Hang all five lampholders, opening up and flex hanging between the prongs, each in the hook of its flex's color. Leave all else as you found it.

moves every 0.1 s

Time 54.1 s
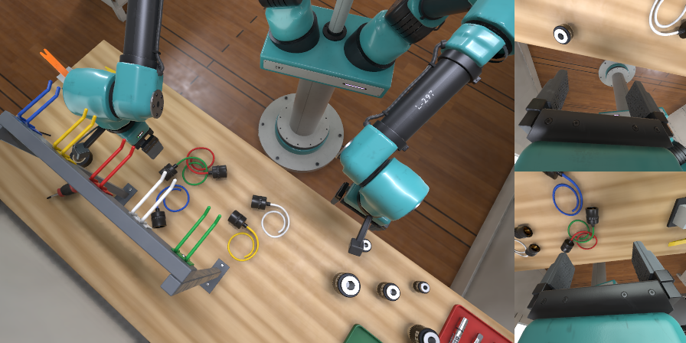C572 R431659319500600499419500559094 L559670278500600500419500559094

hold
R503503498500497500500
R508509496500493500500
R514517492500487500500
R520524489500481500497
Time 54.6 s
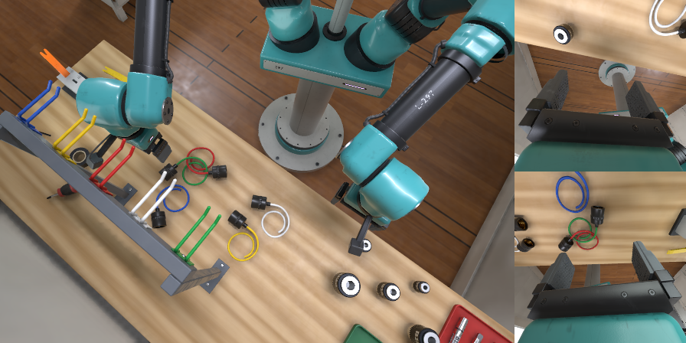C572 R434664317500600499413500549094 L559670278500600500419500559094

R523530484500476500500
R523533479500474500494
R517535474500474500500
R510537469500475500490
R500535464500478500500
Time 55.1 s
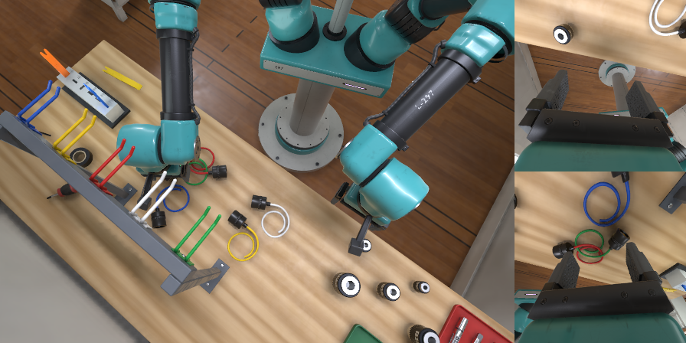C572 R444682304500600500400500504076 L559670278500600500419500559094

R491531460500482500490
R483525461499487500500
R478520463499491500496
R479514470500494500500
R484510480500497500500
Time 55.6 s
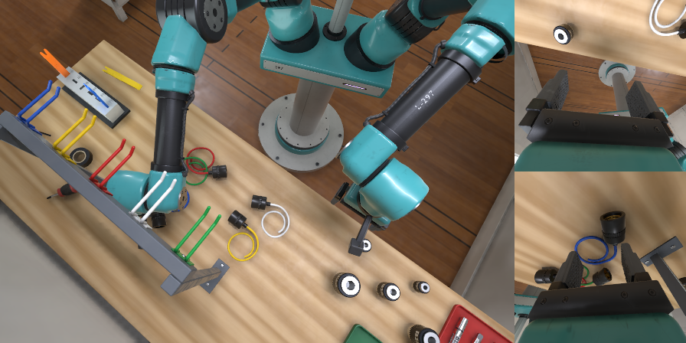C572 R435695283500600500402500479062 L559670278500600500419500559094

R490504489
R496502496
hold
hold
R496504493
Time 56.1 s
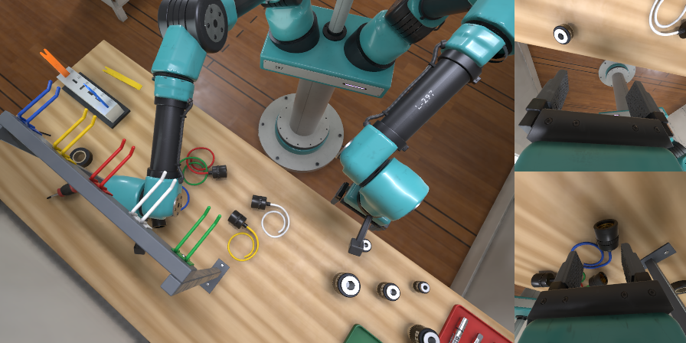C572 R433696281500600500402500479062 L559670278500600500419500559094

R492510488
R493519490500499500500
R495523494
R497523497
R499519499
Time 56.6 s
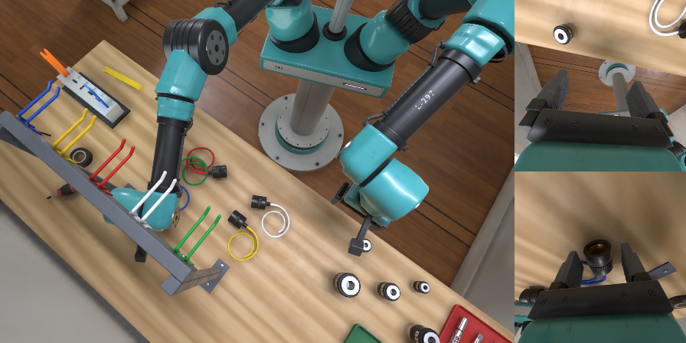C572 R430707277500600500402500478062 L559670278500600500419500559094

R500510500
hold
hold
R500500499500500500460
R501500499500500500460
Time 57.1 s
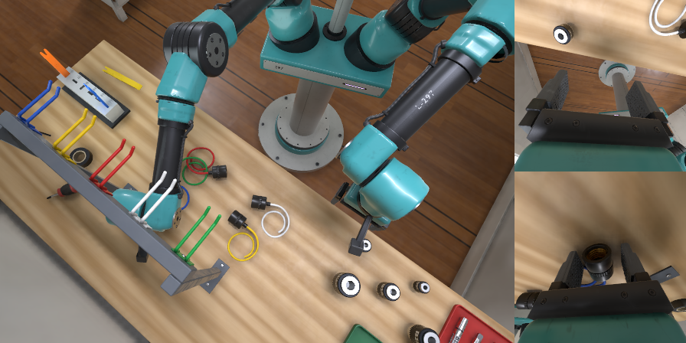C572 R430708277500600500402500478062 L559670278500600500419500559094

R501500500500500500460
R500500500500500500460
R500500500500500500460
R500500500500500500490
R500500500500500500490
R500500500500500500490
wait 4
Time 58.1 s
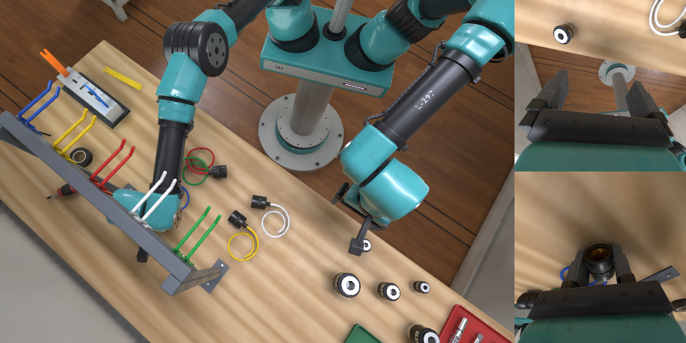C572 R430708277500600500402500478038 L559670278500600500419500559094

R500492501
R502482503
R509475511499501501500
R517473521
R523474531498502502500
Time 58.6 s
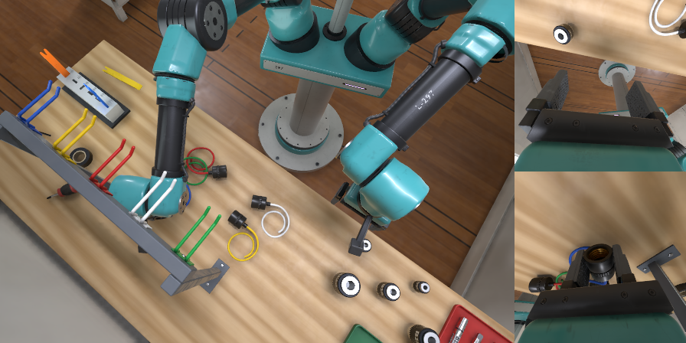C572 R436697283498600498402498479038 L559670278500600500419500559094

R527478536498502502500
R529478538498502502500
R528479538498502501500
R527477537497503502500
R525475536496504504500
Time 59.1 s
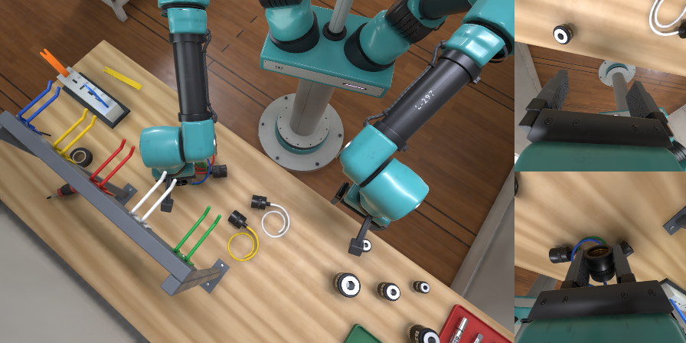C572 R451685304493599492402492485038 L559670278500600500419500559094

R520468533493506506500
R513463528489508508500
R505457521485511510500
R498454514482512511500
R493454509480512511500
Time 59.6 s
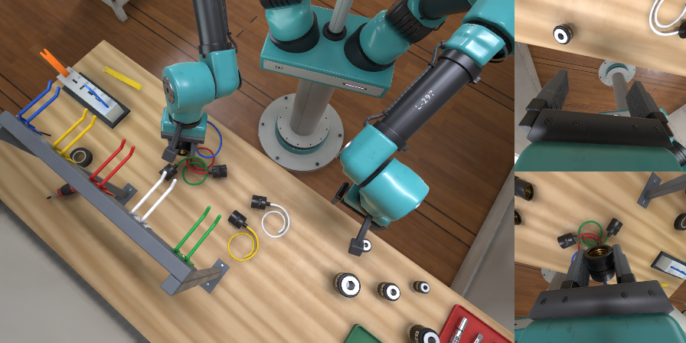C572 R455663317472591470404473508038 L559670278500600500419500559094

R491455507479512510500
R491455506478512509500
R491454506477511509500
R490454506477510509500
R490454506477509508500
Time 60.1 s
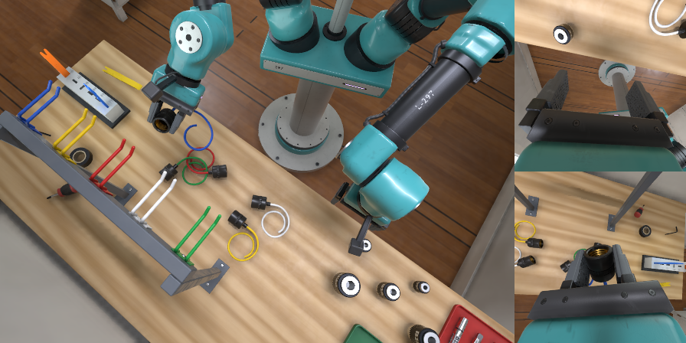C572 R450638320449566444414468540038 L559670278500600500419500559094

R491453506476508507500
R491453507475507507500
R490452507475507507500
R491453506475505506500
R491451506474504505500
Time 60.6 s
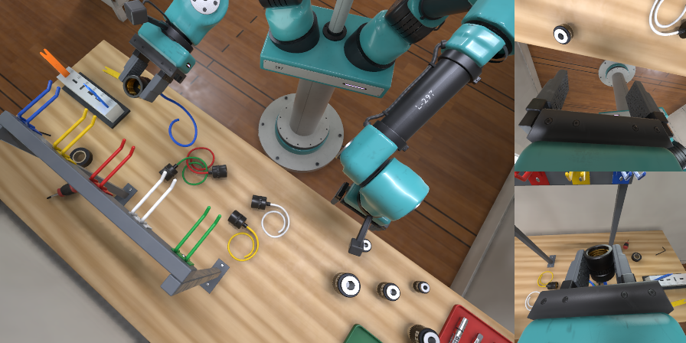C572 R445611324436528429424483562038 L559670278500600500419500559094

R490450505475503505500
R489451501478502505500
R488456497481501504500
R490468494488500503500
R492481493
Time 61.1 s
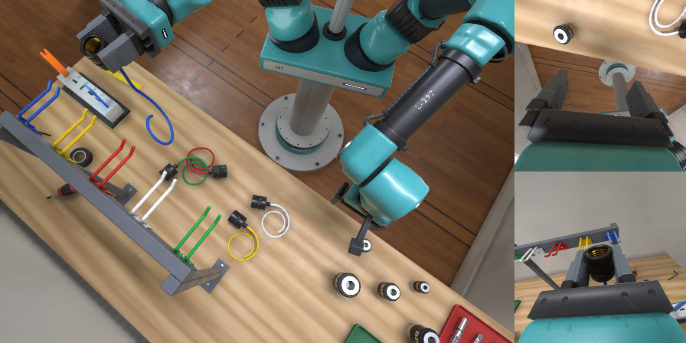C572 R439589323433500426426500567038 L559670278500600500419500559094

R495491495499500500500
hold
hold
hold
hold
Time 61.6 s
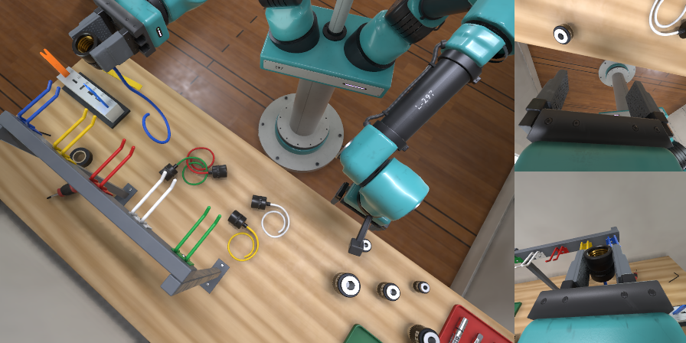C572 R439588323433500426426500567038 L559670278500600500419500559094

hold
hold
hold
hold
hold
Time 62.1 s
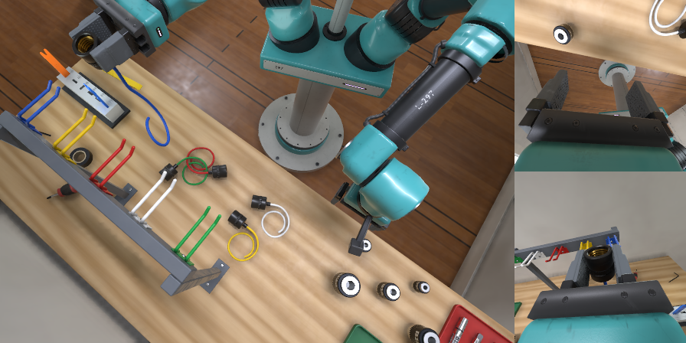C572 R439588323433500426426500567038 L559670278500600500419500559094

hold
hold
R491499496499501502500
R482498493497503503500
R477498491496503503500
R476496492496503504500
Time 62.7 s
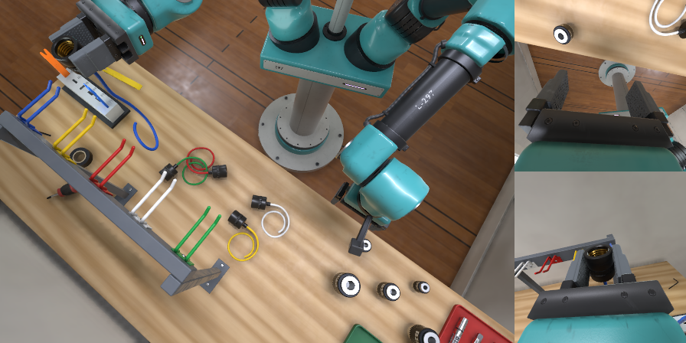C572 R431587319430494428428500570038 L559670278500600500419500559094

R473496490496504504500
R472496488496504504500
R476498485497502503500
R481499482
R485501481
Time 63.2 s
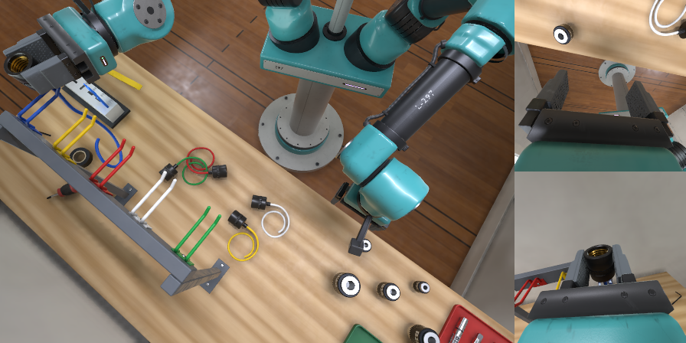C572 R418586311428487432431500573038 L559670278500600500419500559094

R488501484
R492503489
R495507493
R497510497
R499511500
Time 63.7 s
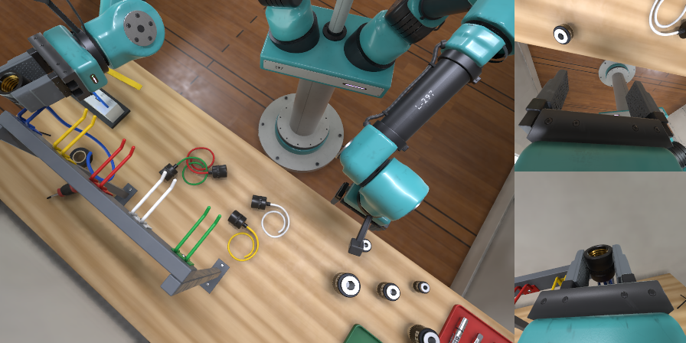C572 R414589307428487432431500573038 L559670278500600500419500559094

R500510500
R500507500
R500504500
hold
hold
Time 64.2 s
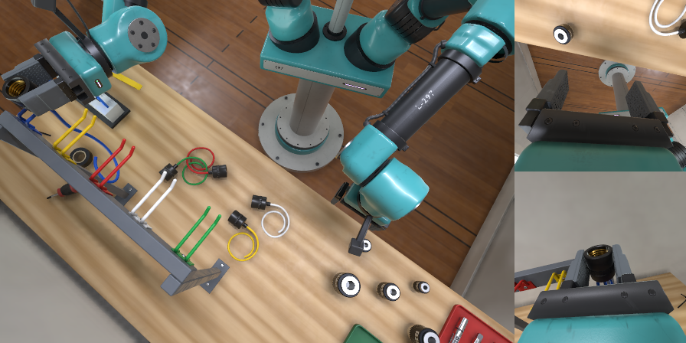C572 R414592307428486432431500573038 L559670278500600500419500559094

R500500500
hold
hold
hold
R500500500500500500524
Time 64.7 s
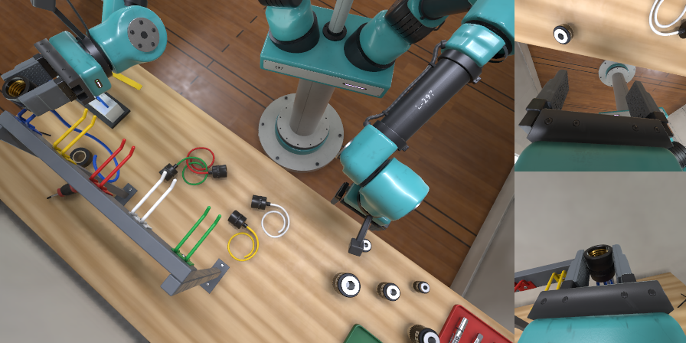C572 R414592307428487432431500573039 L559670278500600500419500559094

hold
hold
hold
hold
hold
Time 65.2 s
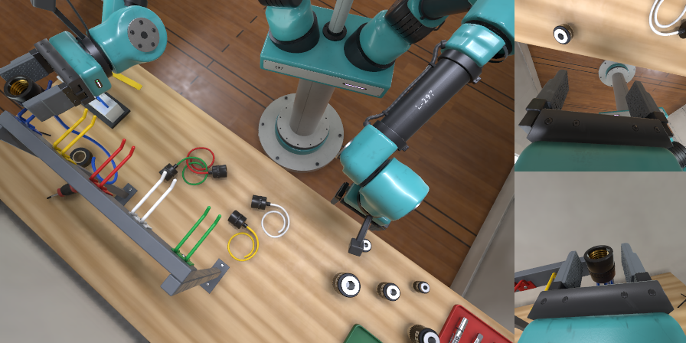C572 R414592307428487432431500573062 L559670278500600500419500559094

hold
hold
hold
hold
hold
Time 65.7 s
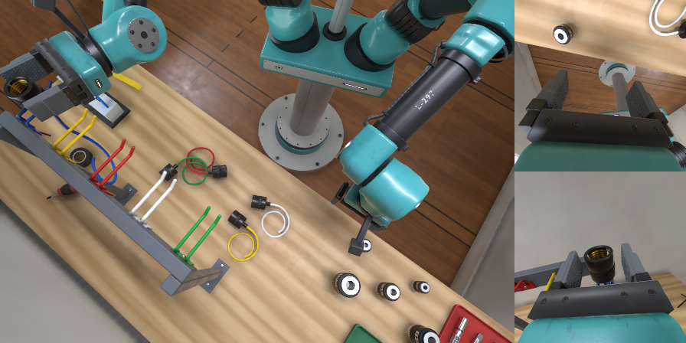C572 R414592307428487432431500573062 L559670278500600500419500559094

hold
hold
hold
R506500507
R513500516
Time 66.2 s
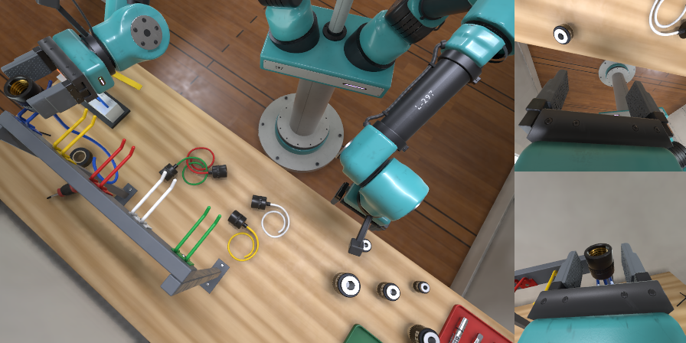C572 R415592308428487432431500573062 L559670278500600500419500559094

R521499527
R527501534501500499500
R530510536504500496500
R528524532507500492500
R522540521512500487500
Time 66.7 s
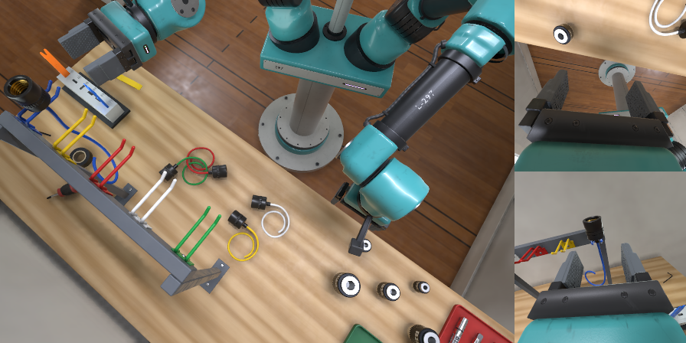C572 R429597325428495431431500572062 L559670278500600500419500559094

R514553509516500484500
R510558502518500482500
R510560501518500481500
R510559501518500481500
R510559501519500481500
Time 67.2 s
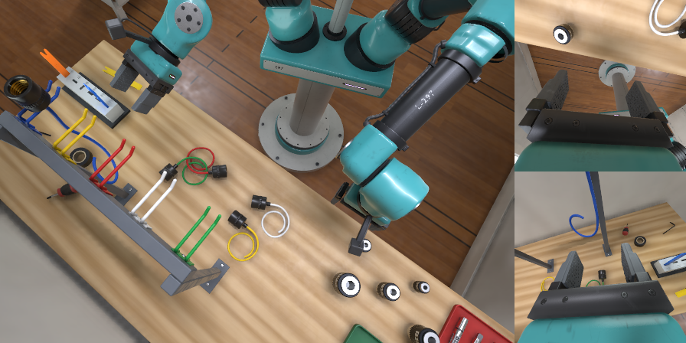C572 R436631328435545438431499572062 L559670278500600500419500559094

R510558501518501481500
R511558502518500481500
R511557503518500481500
R510557502518500481500
R508553500517500482500
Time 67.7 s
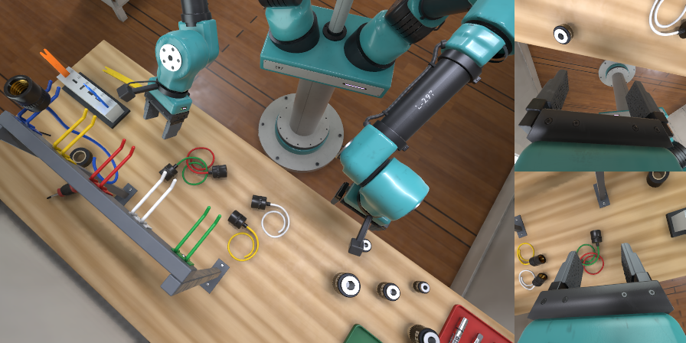C572 R441663328458582460430499572062 L559670278500600500419500559094

R506550499517501483495
R504547496516501483500
R500544492515500484500
R496541489515500485494
R491538483515500485500
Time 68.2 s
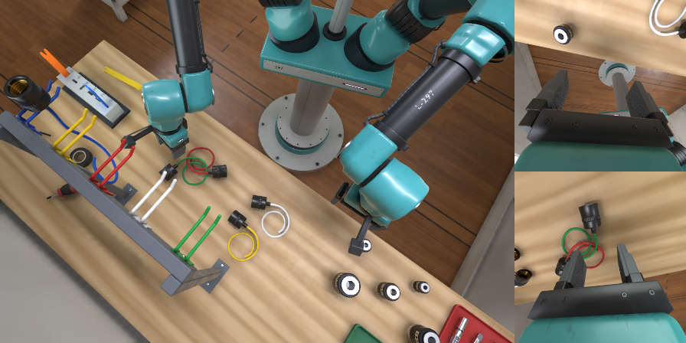C572 R442685325483597484430500572051 L559670278500600500419500559094

R488533480513500486500
R490523483509500489500
R492512488506500494500
R495505494503500498500
R499502498501500500497
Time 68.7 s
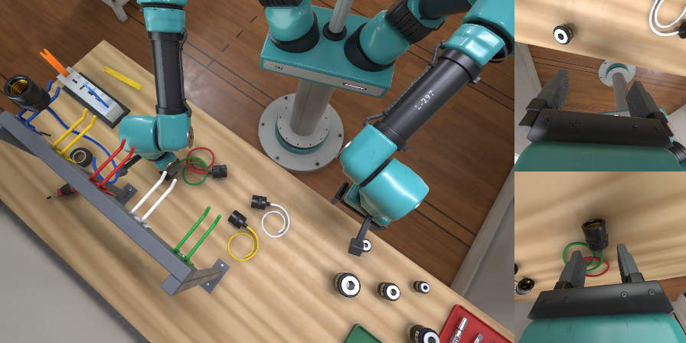C572 R437696317500600500430500572051 L559670278500600500419500559094

R500499501500500500500
hold
R500500500
hold
hold
R496505495497500501500
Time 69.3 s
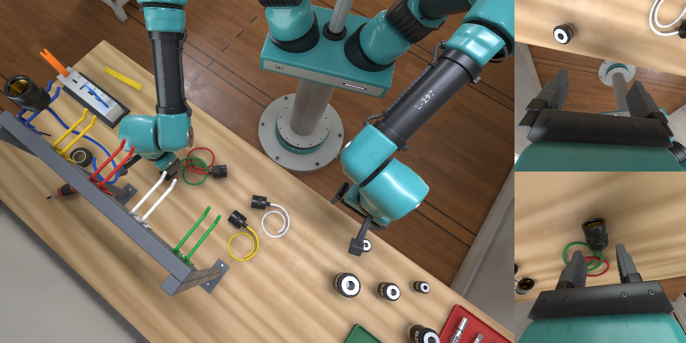C572 R437696317500600500430500572048 L559670278500600500419500559094

R492511489495499501500
R492519490496499501500
R495523493497500501500
R498522497
R500518499
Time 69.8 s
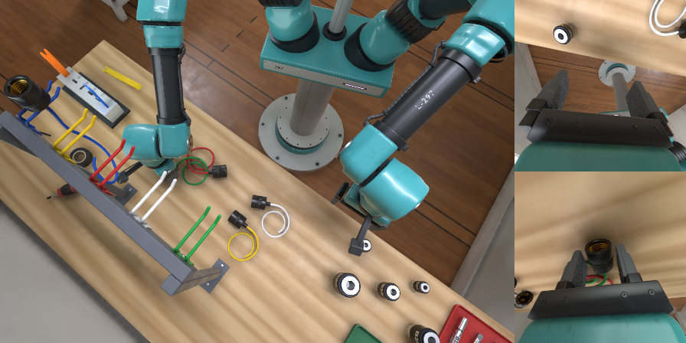C572 R434706313498600494430503571048 L559670278500600500419500559094

R500509499
hold
R500500500
R500500500500500500460
R500500500500500500460
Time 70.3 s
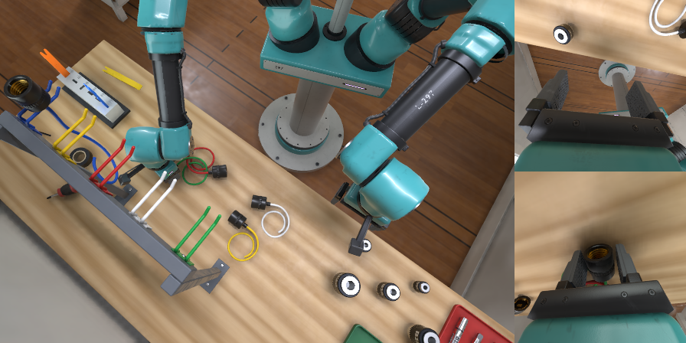C572 R434708312498600494430503571043 L559670278500600500419500559094

R500500500500500500460
R500500500500500500490
R500500500500500500490
R500500500500500500490
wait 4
R500492501
R502481502
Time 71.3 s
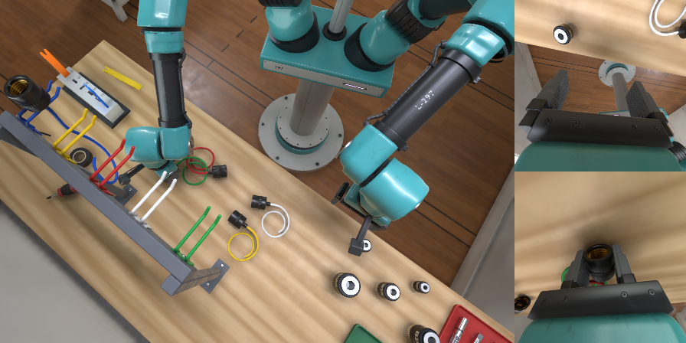C572 R434707313498600494430503571038 L559670278500600500419500559094

R506470506498500501500
R509462512497499502500
R513457516496499504500
R518455516494500505500
R522455508491499507500
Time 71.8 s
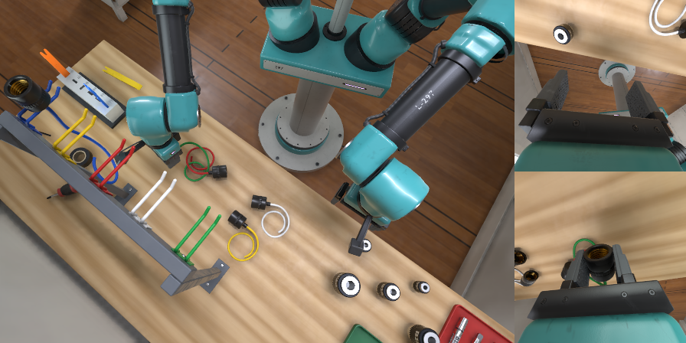C572 R439689318494599488429504570038 L559670278500600500419500559094

R523455498489499509500
R524456489487499511500
R525457483486499512500
R526458479485498513500
R525459477485498513500
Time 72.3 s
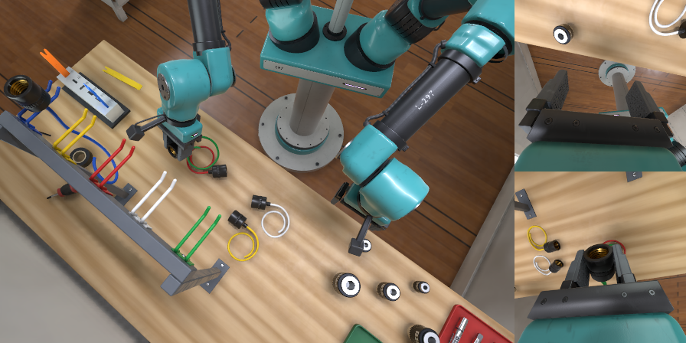C572 R454662313473589463426506567038 L559670278500600500419500559094

R525459476484499513500
R525458476484499513500
R525458477485498513500
R523461479486499513500
R514476487491499508500
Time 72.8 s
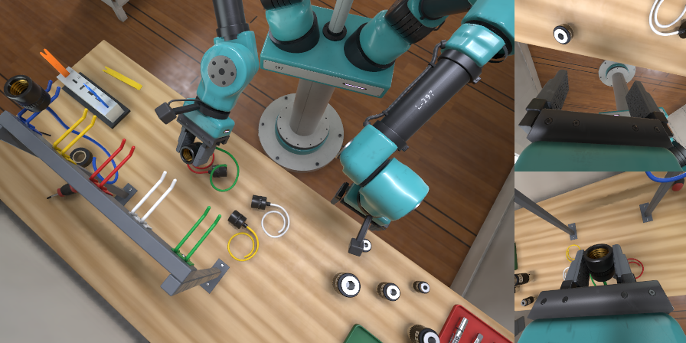C572 R468639301454566440423506564038 L559670278500600500419500559094

R505492495
R499499499499500500500
hold
hold
R511482491494500506500
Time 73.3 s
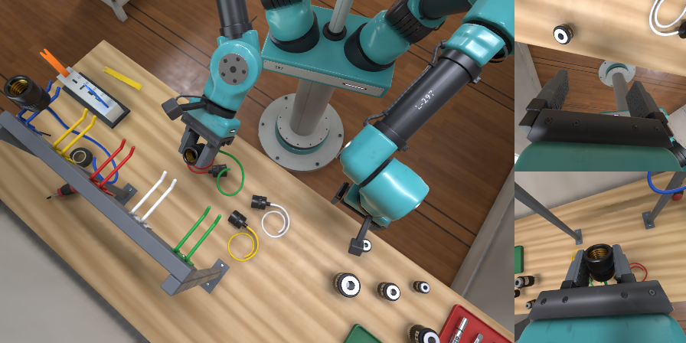C572 R469637300453563438423506564038 L559670278500600500419500559094

R522464481488499512500
R527457477485499514500
R526457477485499514500
R527457478485500514500
R527456478485500514500
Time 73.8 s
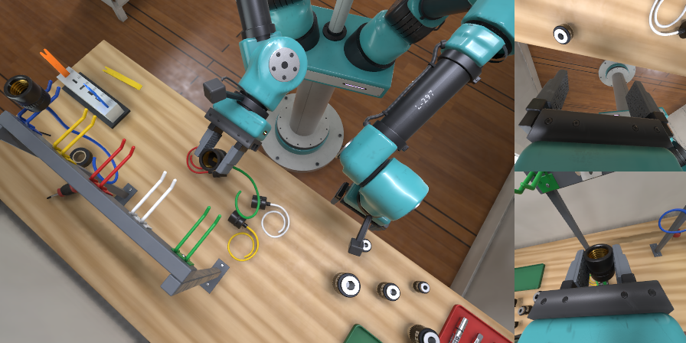C572 R482615288442532425421503562038 L559670278500600500419500559094

R525456478485499514500
R523455477486499514500
R518458477488500512500
R511461478490500509500
R503471482494500505500
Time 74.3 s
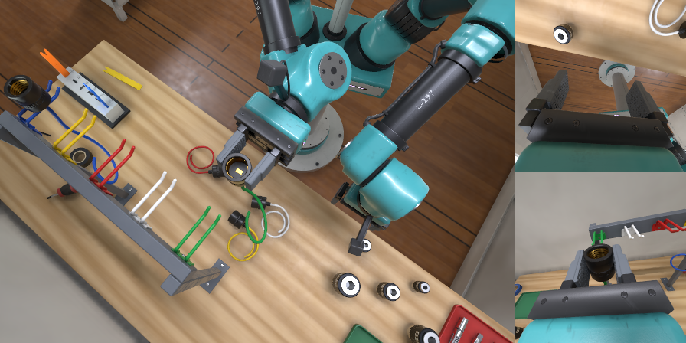C572 R493594277439502421421500561038 L559670278500600500419500559094

R497482488497500503500
R496491494
hold
R500500500
hold
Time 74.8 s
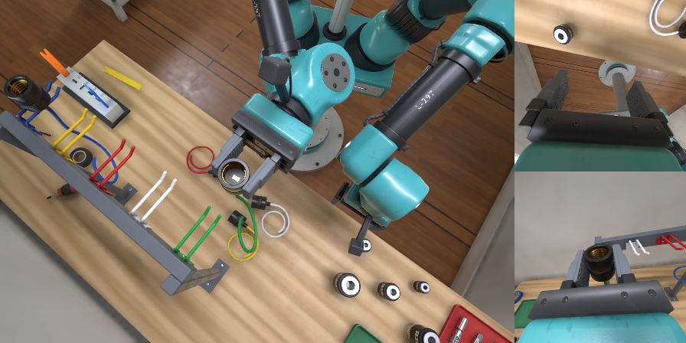C572 R492587273439496421421500561038 L559670278500600500419500559094

hold
hold
hold
hold
hold
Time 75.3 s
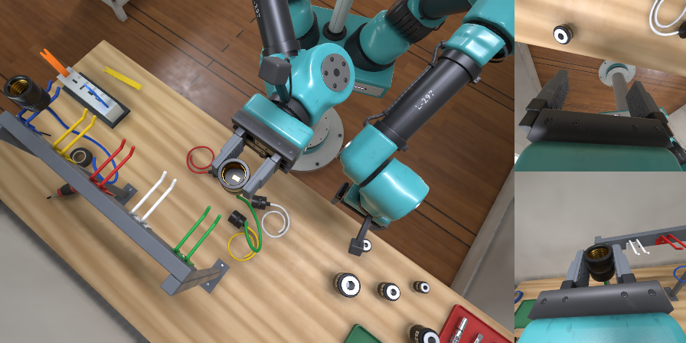C572 R492587273439496421421500561038 L559670278500600500419500559094

hold
hold
hold
hold
hold
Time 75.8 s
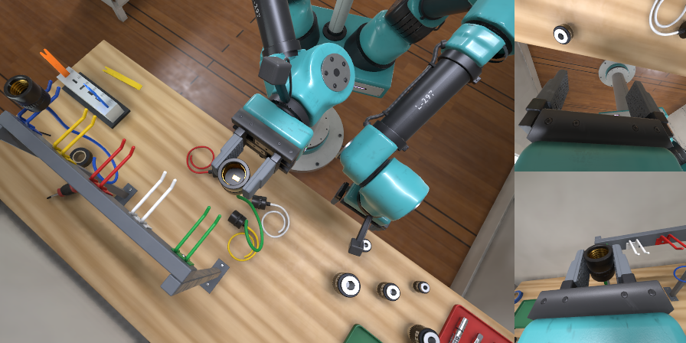C572 R492587273439496421421500561038 L559670278500600500419500559094

hold
R495499494
R490499488499500501500
R487499484498499501500
R486498482497499501500
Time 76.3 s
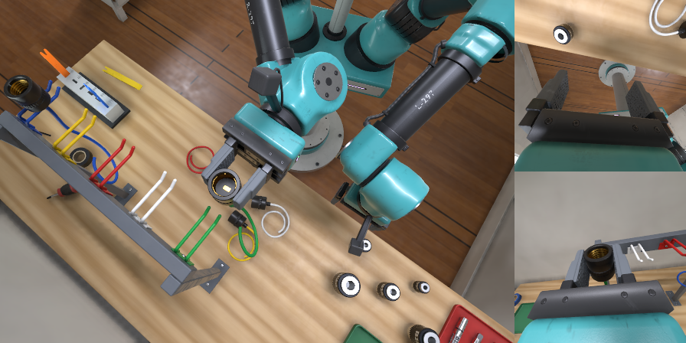C572 R490587270439495421421500561038 L559670278500600500419500559094

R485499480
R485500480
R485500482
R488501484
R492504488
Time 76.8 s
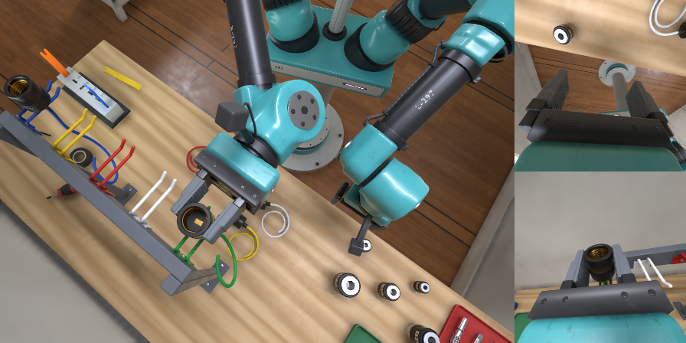C572 R481586258440493421420500561038 L559670278500600500419500559094

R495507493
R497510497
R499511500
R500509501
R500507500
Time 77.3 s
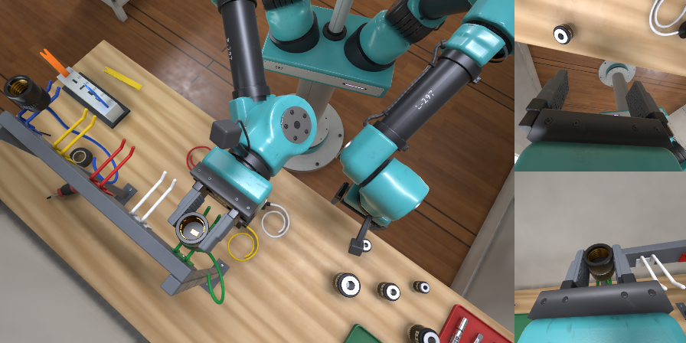C572 R479591256440493421420500560038 L559670278500600500419500559094

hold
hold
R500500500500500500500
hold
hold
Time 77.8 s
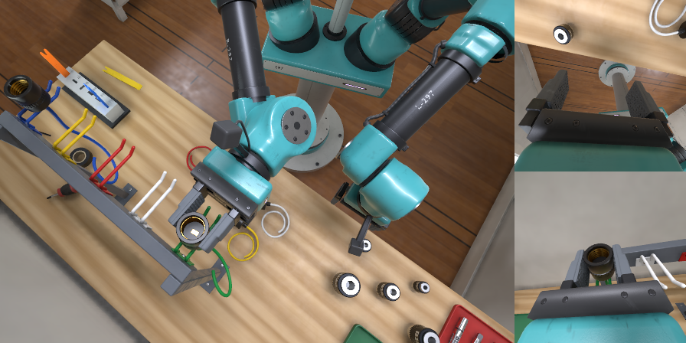C572 R479591256440493421420500560038 L559670278500600500419500559094

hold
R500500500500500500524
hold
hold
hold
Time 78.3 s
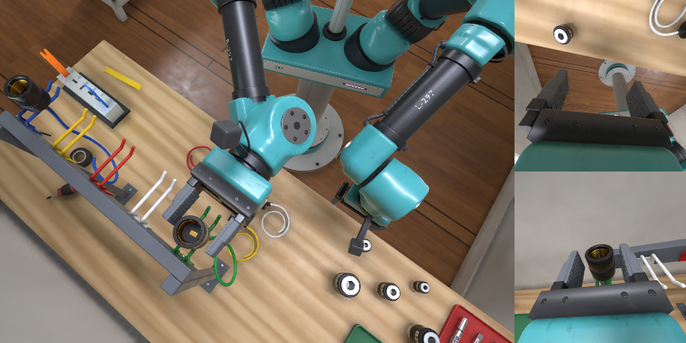C572 R479591256440493421420500561062 L559670278500600500419500559094

hold
hold
hold
hold
hold
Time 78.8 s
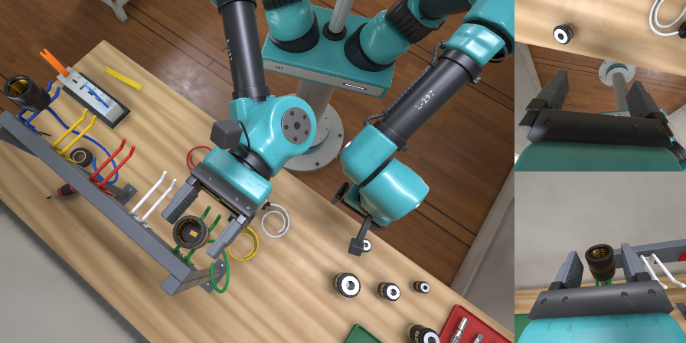C572 R479591256440493421420500561062 L559670278500600500419500559094

hold
hold
hold
hold
hold
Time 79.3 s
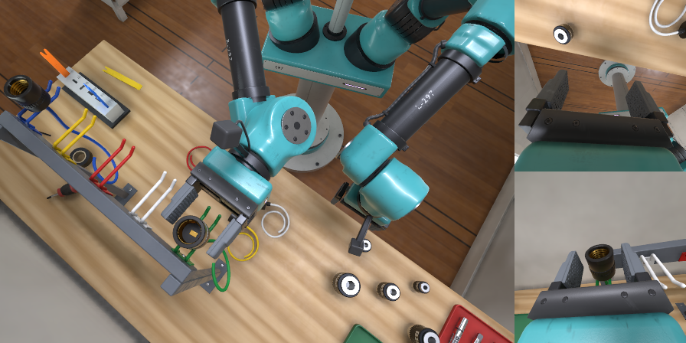C572 R479591256440493421420500561062 L559670278500600500419500559094

R506502507 L507497501500499500500
R513503516 L515494502500497500500
R521500527 L525489504500496500500
R526501534501500499500 L533487505500495500500
R528509538502500494500 L540483506500493500500
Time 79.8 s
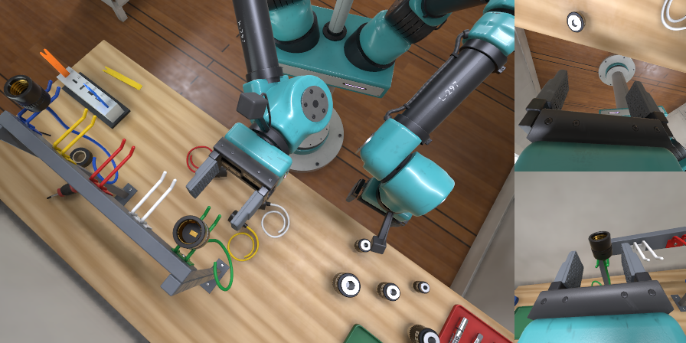C572 R488592267440493420420501560062 L570665280500600500416500554094

R525521535502500487500 L541483506500493500500
R516533526503501480500 L539484506500493500500
R508544516504502475500 L535485505500494500500
R503548510505503473500 L526489504500495500500
R502547508505505473500 L516493503
